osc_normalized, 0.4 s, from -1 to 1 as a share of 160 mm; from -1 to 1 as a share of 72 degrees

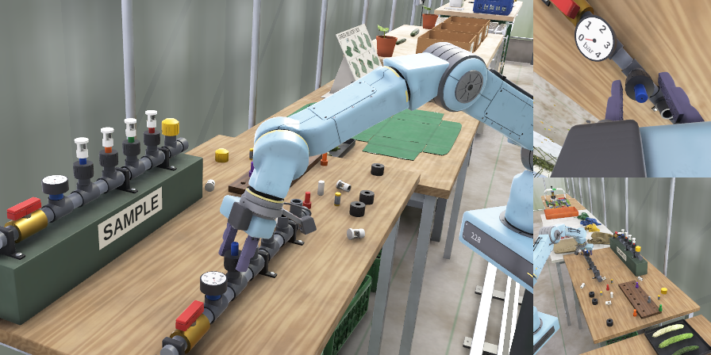R 793 95 85, 33 8 -94, 21 -98 -1, 46. Base. Camera 1078 882 571, -35 -86 -37, -93 36 5

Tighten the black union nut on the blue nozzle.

[-0.070, -0.045, 0.001, -0.002, -0.003, 0.524, -0.27, 0.000, 0.000, 0.000]
